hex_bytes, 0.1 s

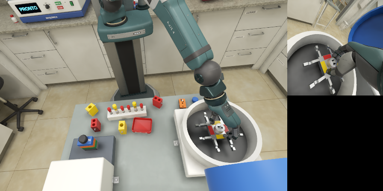R 244 527 223, -1 100 -3, 60 -2 -80, 47, tips 15 15 125, 24 78 125, 7 77 125. Base. Camera 669, -7 80 60, 100 8 0

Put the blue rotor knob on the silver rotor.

8027FD7C1800800800876800800800800800800800800800800800800
